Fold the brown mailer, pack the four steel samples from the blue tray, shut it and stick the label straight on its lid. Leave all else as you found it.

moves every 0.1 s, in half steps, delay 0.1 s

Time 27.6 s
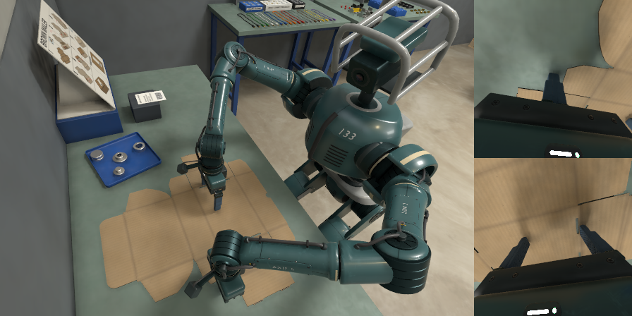C545 R494675383500600500457500590100e503590451 L506677311500600500457500590000e578602300

R499514498
R499520498
R499526498
R499528498
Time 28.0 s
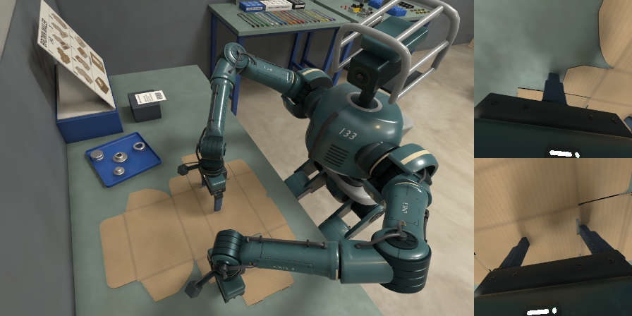C545 R494676383500600501457499590100e503590450 L506677311500600500457500590000e578602300

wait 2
L501508502
L500502504
L495502516
L489502526e486492512
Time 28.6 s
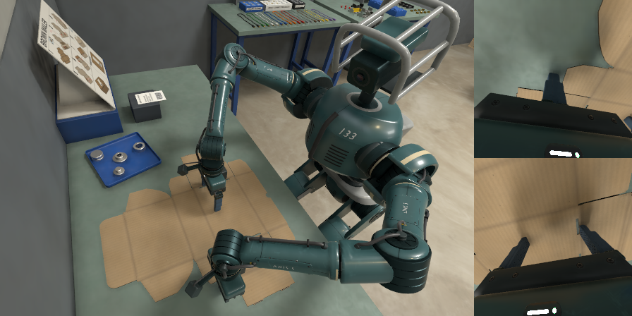C545 R494676383500600501457499590100e503591450 L506677311500600500457500590000e578602300

L489502519
hold
hold
L494498505
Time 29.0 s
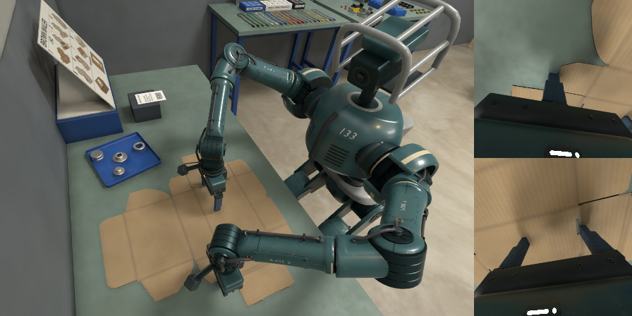C545 R494676383500600501457499590100e503590450 L506677314500600499457501590000e576601302

L495494507
L493486508
L494478510
L492472511
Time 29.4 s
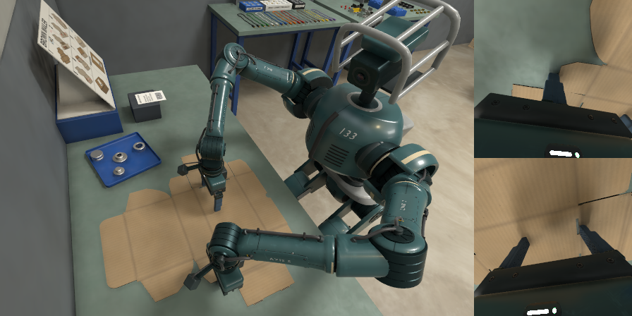C545 R494676383500600501457499590100e503590450 L505675314500600499457501590000e576600302

L491472514
L489472517
L490476516
L499498498
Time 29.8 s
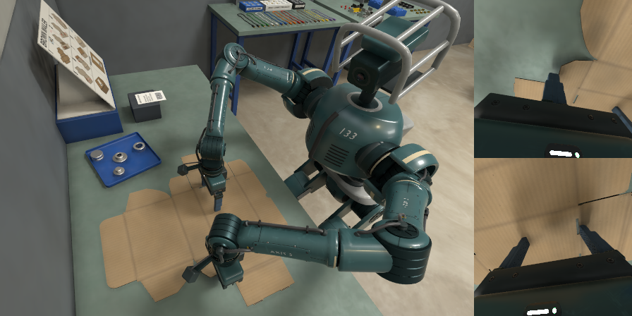C545 R494676383500600501457499590100e503590450 L505669315500600499457501590000e576598303

L507526478
L508544476
L503548485e502514495
L500532496
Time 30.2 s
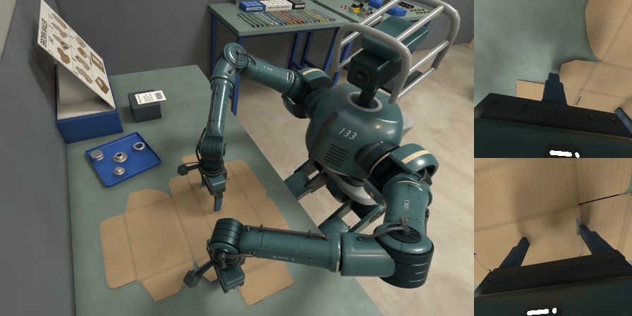C545 R494676383500600501457499590100e503590450 L506672313500600500457500590000e578600301

L497510499
hold
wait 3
L496504497
L496506497
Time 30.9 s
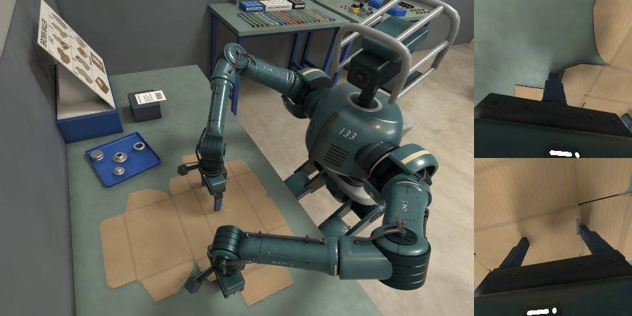C545 R494676383500600501457499590100e503590450 L506676312500600500457500590000e577601301

hold
hold
hold
L494500505
L490496512503500501500
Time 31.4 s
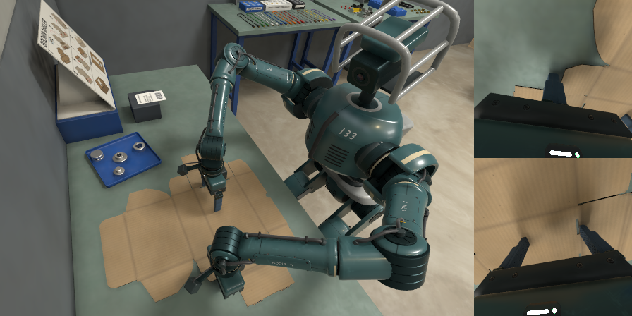C545 R494676383500600501457499590100e503590450 L506676312500600500457500590000e577601301

L490490512514500506500
L492484511526500511500
L491482514530502514500
L490480516530502514500
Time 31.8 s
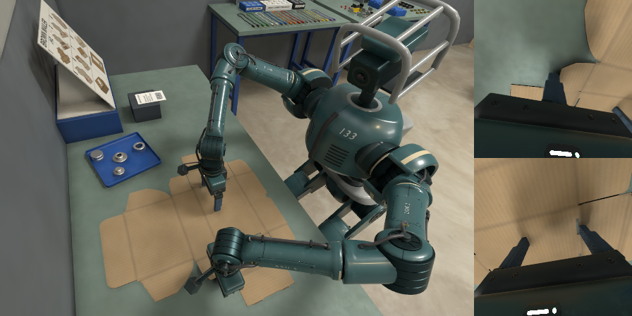C545 R494676383500600501457499590100e503590450 L505674314495599510457489590000e580602299

L486476525529500512500
L481470537522500509500
L473470552508502503500e481482516
L468474561494500496500
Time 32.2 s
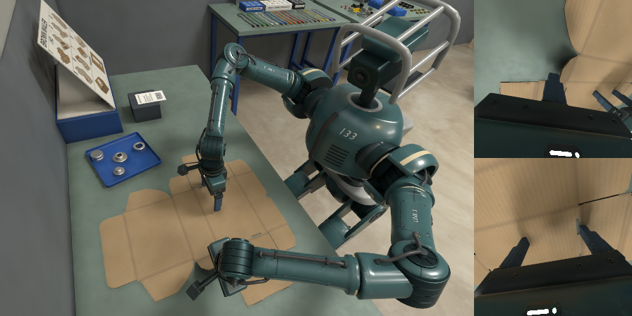C545 R494676383500600501457499590100e503590450 L502667319486595529459468586000e584605296

L468482564482500491500
L471500558473500487500
L473518552470500486500
L476532546473500487500
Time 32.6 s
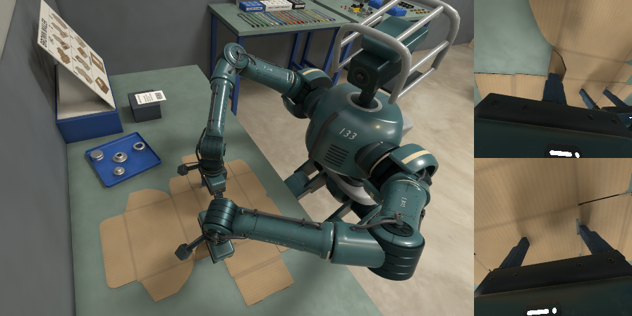C545 R494676383500600501457499590100e503590450 L496663333492598517458482589000e572598306

L480544535481500489500
L484550526487500493500e464514539
L490546516e478512523
L493536508
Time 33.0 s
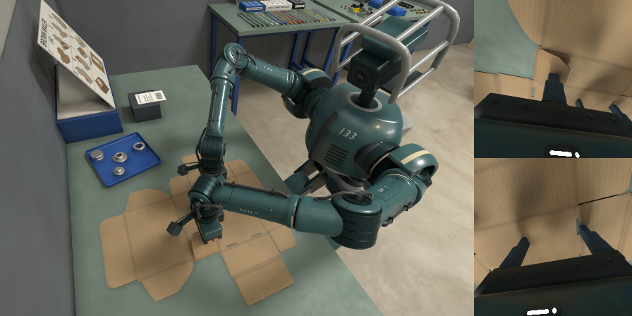C545 R494676383500600501457499590100e503590450 L492671342500600501457499590000e561599318

L495522503500500500500
L497508499
L503480487
L510448472
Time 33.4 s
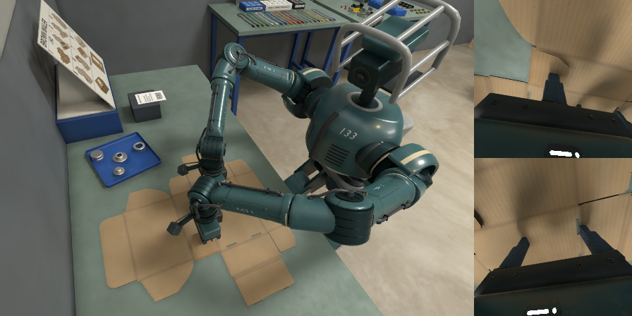C545 R494676383500600501457499590100e503590450 L492674343500600499457500590000e560600319

L518438452
L528454441e542470467
L540472437
L549488446502504499500
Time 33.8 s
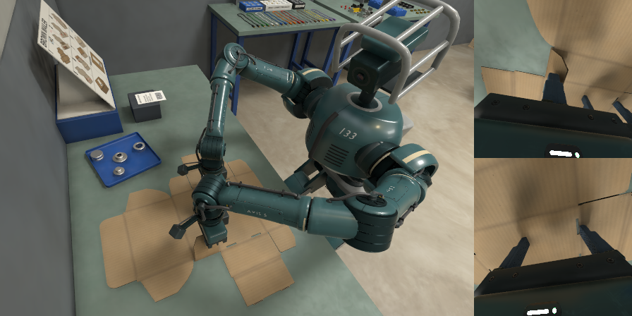C545 R494676383500600501457499590100e503590450 L496663333500600500457500590000e567594313

L548498475500518500500
L547502508499530498500
L544504525499536498500
L543506527500536500500e525490487
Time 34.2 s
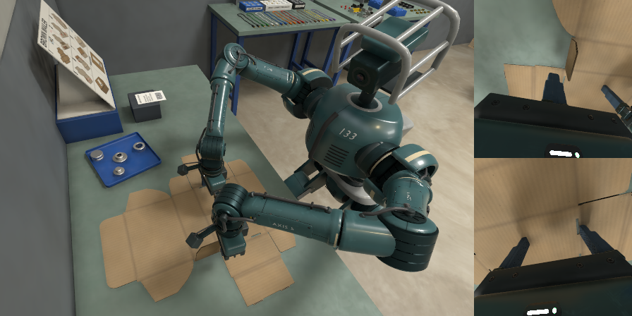C545 R494676383500600501457499590100e503591450 L507661328500600500469500595000e577592305

L542506533502536499500e522488491
L541506535501536497500
L540504538499536498500
L538506539499536498500
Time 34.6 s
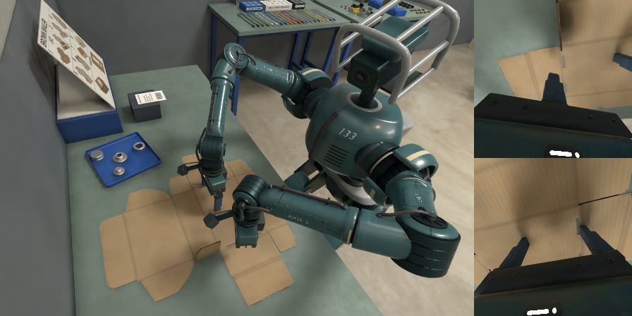C545 R494676383500600501457499590100e503591450 L517662336499600500497500600000e582590302

L536506540502536499500
L537506542502536499500
L538506539502536499500e504492503
L538504539499536498500e504492500
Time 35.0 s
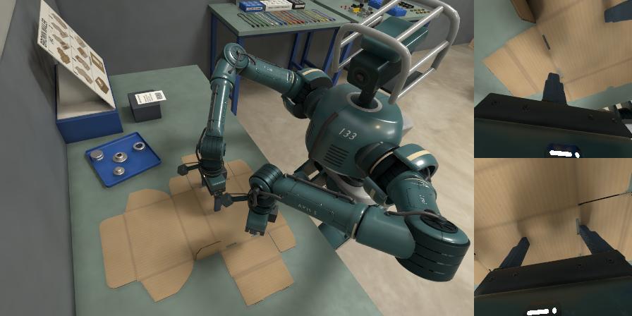C545 R494676383500600501457499590100e503591450 L526662345499600500525500597000e585590301

L538504539499536498500e499496503
L536506540502536499500e499496503
L536506540502538499500
L539504541501538497500
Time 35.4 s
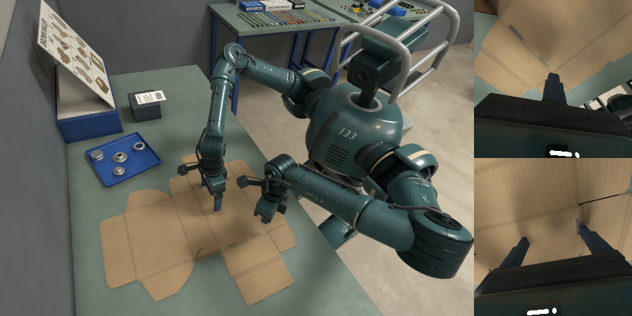C545 R494676383500600501457499590100e503590450 L535663354499600500551501586000e585588301

L539504541499536498500
L538506539500536500500
L538506539502536499500
L535506538501536497500
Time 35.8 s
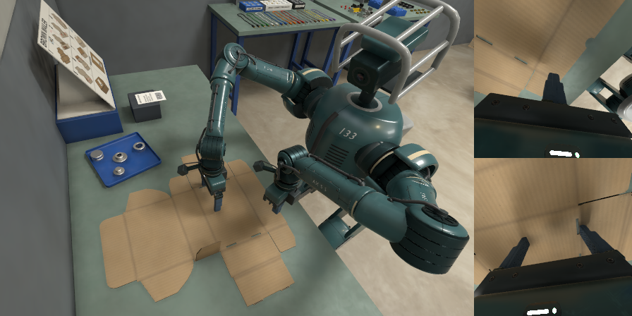C545 R494676383500600501457499590100e503590450 L544663364499600499574501568000e583588303

L533508535499536498500e483492515
L530518532500534500500e481496516
L518546522502520499500e472514512
L508566512e467528510
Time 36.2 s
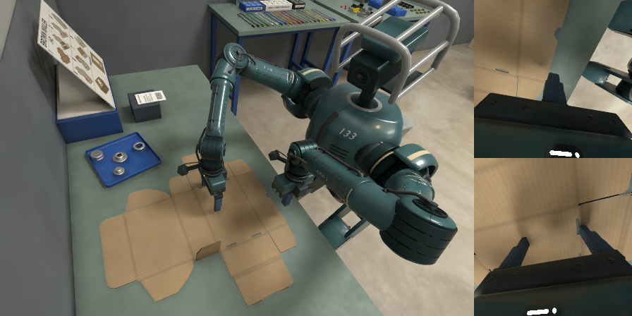C545 R494676383500600501457499590100e503591450 L552665372499600499589501545000e579587306

L504554503
L500530500
L497516499
L497514499
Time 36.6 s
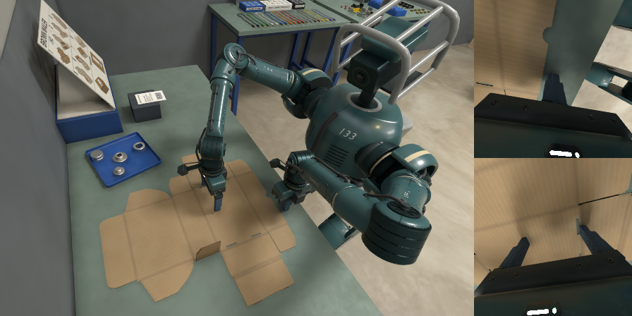C545 R494676383500600501457499590100e503591450 L554677374500600500590500543000e574592308

hold
hold
L496508497
L492504497
L480504492500502500500
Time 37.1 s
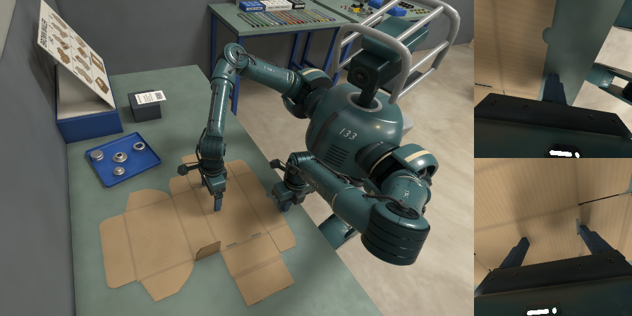C545 R494676383500600501457499590100e503591450 L554677374500600500590500543000e574592307

L469504487
L478504489
hold
hold
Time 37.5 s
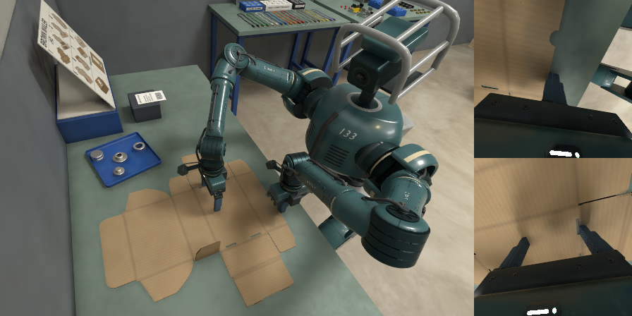C545 R494676383500600501457499590100e503591450 L551677373500600500591499542000e574593307

L489502497
L489496497
L488488495
L489478497
L487472496
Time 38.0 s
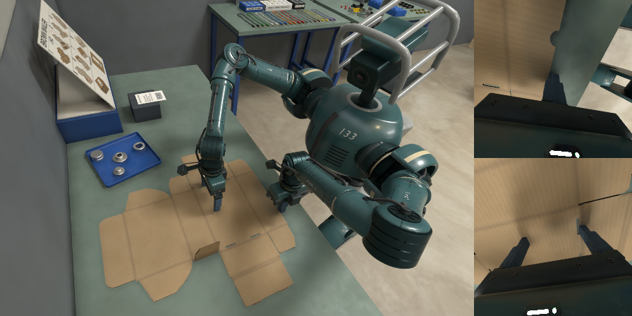C545 R494676382499600501457499590100e503591450 L550675372501600500591499542000e574593306

L484468495
L479466495e512480501
L480472497e510482502
L497494504e504492503
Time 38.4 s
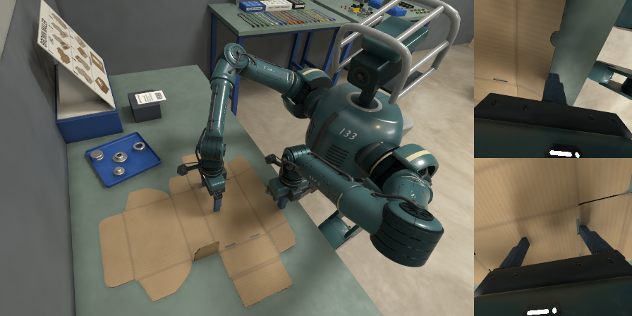C545 R494676382499600501458499591100e503590450 L549669371501600500591499542000e577590306

L516520510
L520540508
L509546504
L503530501
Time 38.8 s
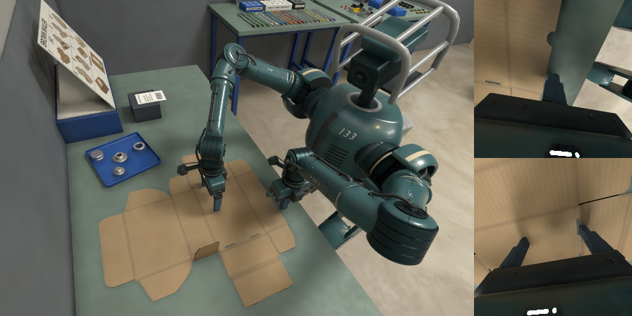C545 R494676382499600501458499591100e503590450 L551674373500600500591500542000e576590307

L500510500
hold
hold
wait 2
L489502492
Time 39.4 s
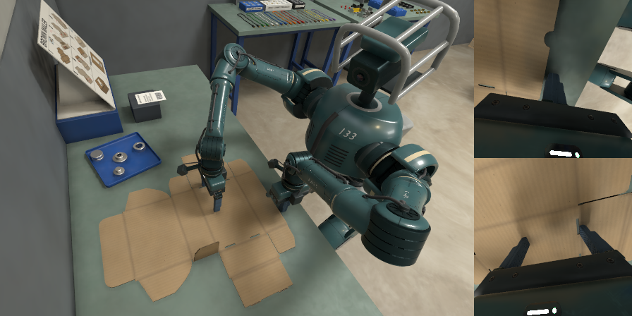C545 R494676382499600501458499591100e503590450 L552676373499600500591500542000e574592307

L481500485498502501500
L485490488495502512500
L489476492490500523500
L486470494488500529500e509456518
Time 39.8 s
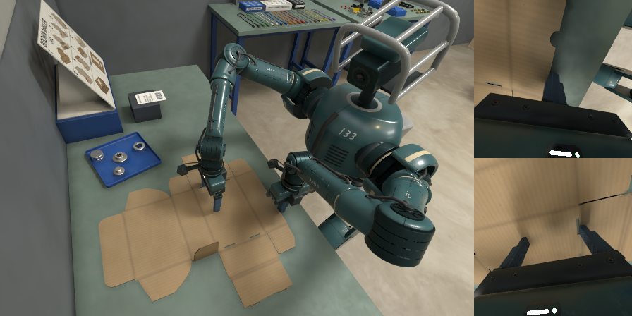C545 R494676382499600500458499591100e503590450 L550674371493600498591507541000e575591307

L479470490487500527500
L462468483491500518500
L445464476496500509500
L430460473501500502500
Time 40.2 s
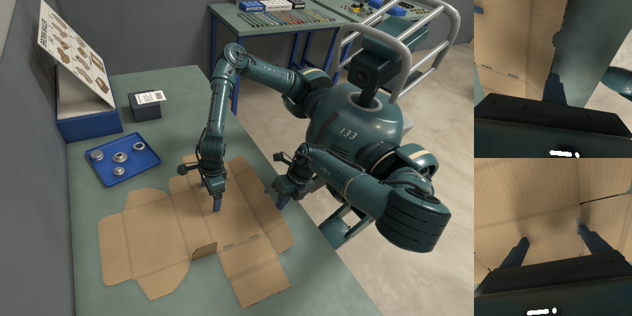C545 R493676382499600500458499591100e503590450 L546667369479597490589524540000e577584309

R504530503 L428464474504500494500
L453480484
L481496494
hold
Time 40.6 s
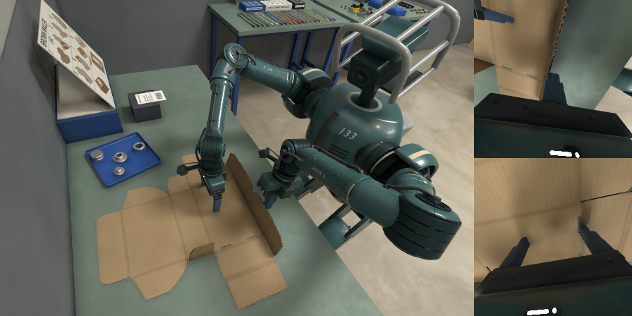C545 R493676382499600500458499591100e503590450 L535661365481598491589520540000e580584307

hold
L464500487504504494500
L435502475508506485500e486522498
L426516470510504479500e472532503
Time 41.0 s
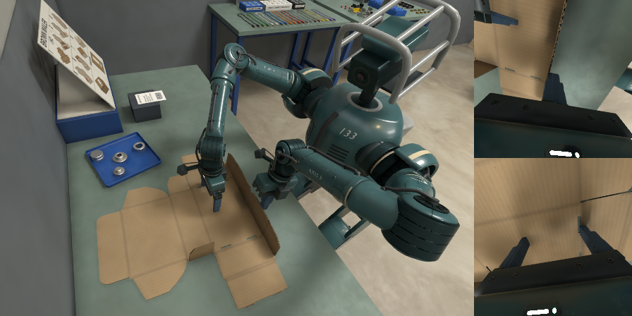C545 R493676382499600500458499591100e503590450 L531660363485599493591517539000e580585306

L434528476510502479500e463536508
L453528484506502486500e471528508
L473522491504500494500e483518506
L481518494503500496500
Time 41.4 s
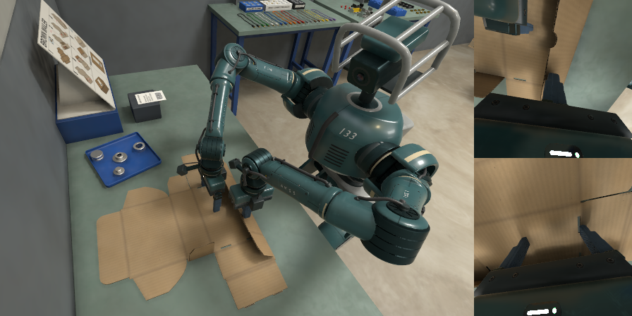C545 R493676382499600500458499591100e503590450 L520665358498600499593502538000e573592308

L481520494
L481524494500500500500
L481528494
L481532494
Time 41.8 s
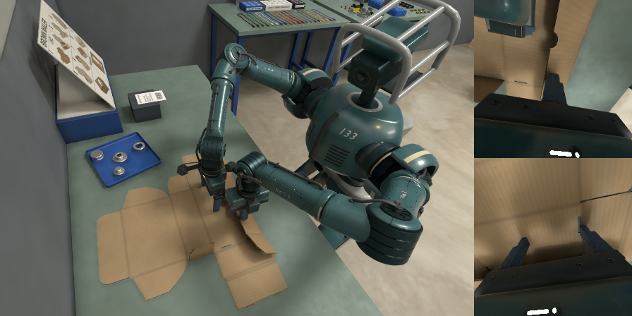C545 R493676382499600500458499591100e503591450 L519667357501600500593499538000e572594308

L478536493
L481540494
L481544494
L481546494
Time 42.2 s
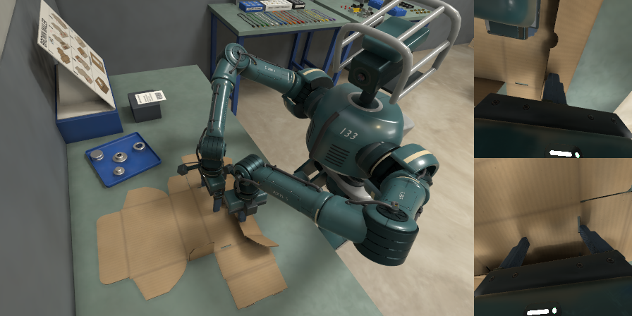C545 R493676382498600500458499591100e503591450 L518669357501600500593500538000e571595308

L481548494
hold
L490530498
hold
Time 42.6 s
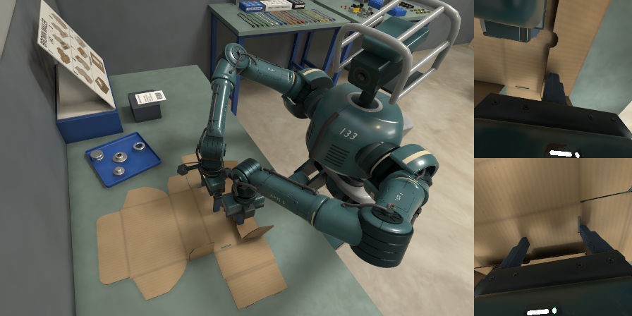C545 R493676382498600500458499591100e503591450 L516672356500600500592500538000e570597308

hold
L505498504
L521468510e516474496
L541454519e524464494
L558458524e528466493
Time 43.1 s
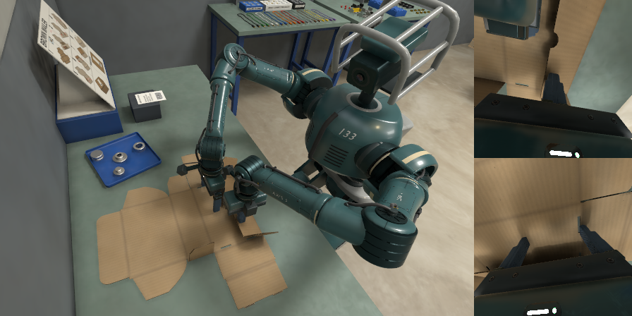C545 R493676382499600500458499591100e503590450 L518668357499600500592501538000e572595308

L568478528e529476490
L574498522e528486488
L575522497e536500475
L571534477e544510464
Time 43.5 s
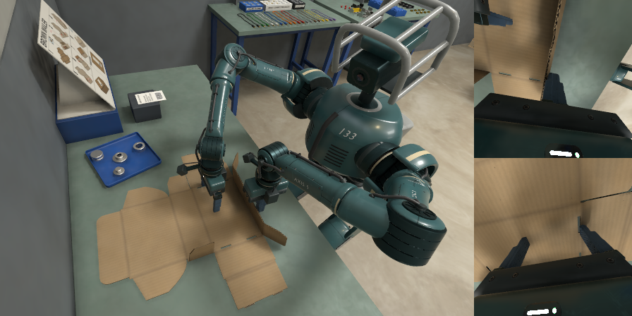C545 R493676382499600500458499591100e503591450 L532662363499600500593501538000e578589306

L544526480
L512510494
hold
hold
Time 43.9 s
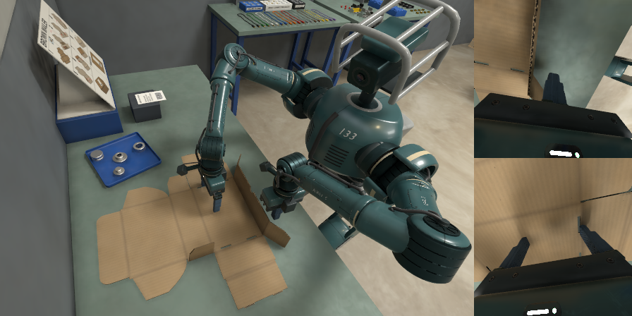C545 R493676382499600500458499591100e503590450 L542666359499600500593501538000e585590300

L515524472
L529544447
L521540431
L500524426e552520471
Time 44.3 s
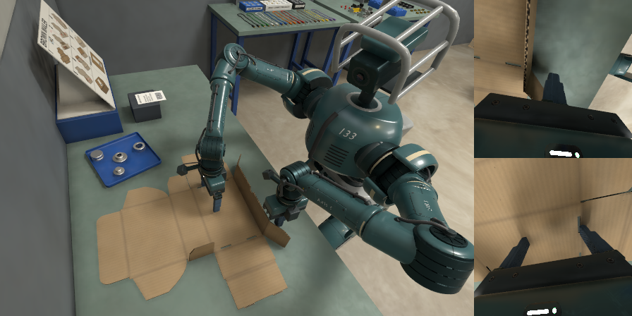C545 R493676382499600500458499591100e503590450 L546671353500600500593500538000e590594296

L472512429502500499500
L447504440504500500500
L429498462508500503500
L420492485512500505500
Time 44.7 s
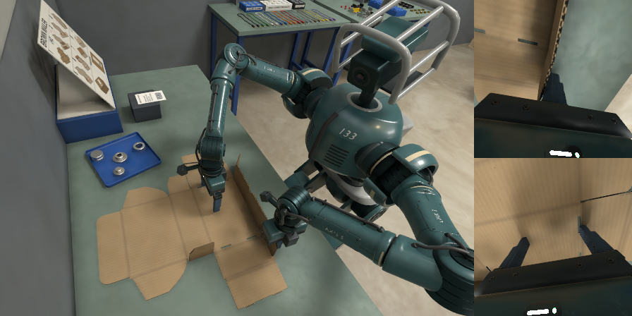C545 R493676382499600500458499591100e503590450 L539674337500600503593499538000e596599292

L423482512512500505500
L431474536512500505500e454488524
L446490552512500505500
L465512563512498505500
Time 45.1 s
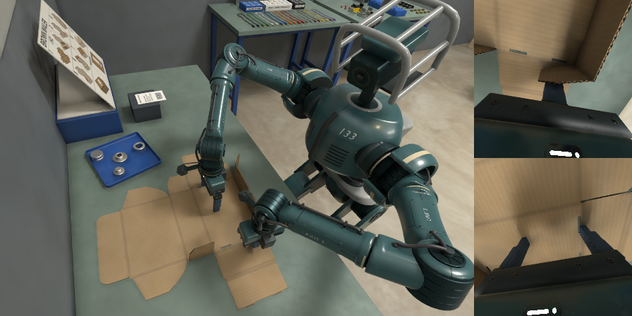C545 R493676382499600500458499591100e503590450 L525670340496599511593499538000e589599295

L489524571512498505500
L509526570509500504500
L521518554
L523506536e497490504
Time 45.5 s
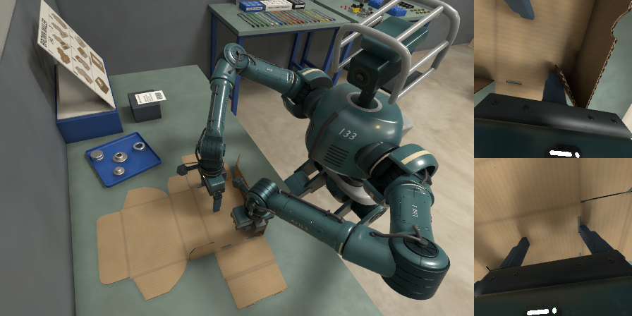C545 R493676382499600500458499591100e503590450 L522674355493598518592500538000e582601298

L514502518
L501502502502498499500
L486500482503484496500
L473498465504470494500
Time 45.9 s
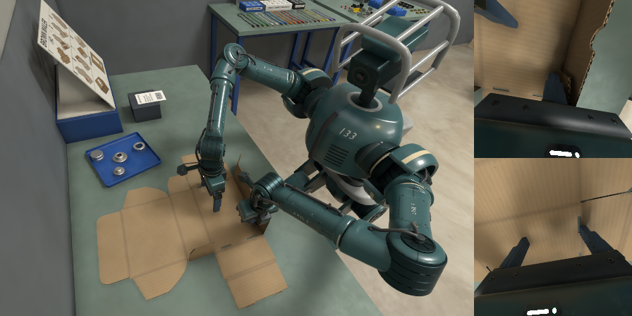C545 R493676382499600500458499591100e503590450 L525674360492598519592500539000e581600299

L475500456501464493500
L485500458498464492500
L493498461497464490500e509488500
L497498463497464490500
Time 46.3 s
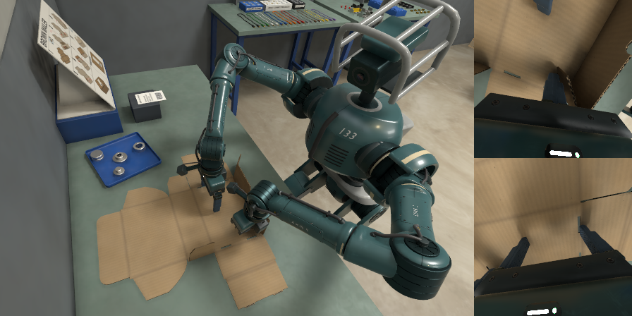C545 R493676382499600500458499591100e503590450 L521673351492598518579496561000e583600298

L501496468495464491500
L508496471496464493500
L510494475496464493500
L509492478498464492500
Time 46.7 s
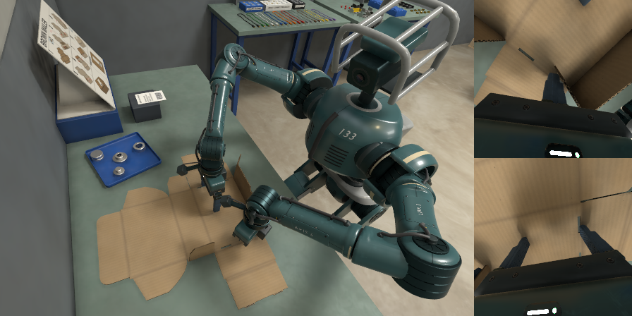C545 R493676382499600500458499591100e503591450 L522672344494599513559493581000e586598297

L506490481499464494500
L502490483497464495500e509486500
L493494486496464497500e503482505
L485498488496464502500e497484508
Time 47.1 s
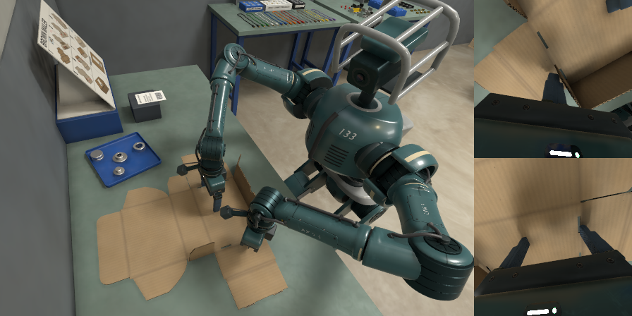C545 R493676382499600500458499591100e503590450 L524670340495599510534492594000e588595296

L478500489496464502500
L474500489496464502500
L472502490495464503500
L472502490496464505500
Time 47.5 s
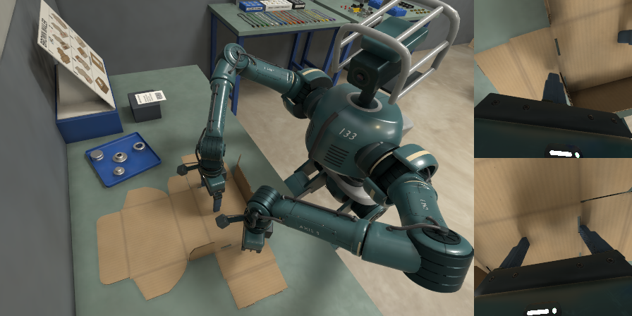C545 R493676382499600500458499591100e503590450 L520669337492599506506495600000e587593298

L473502491496464505500
L472502490495464503500
L474502489495462503500e481486519
L475502490495466503540e482486518
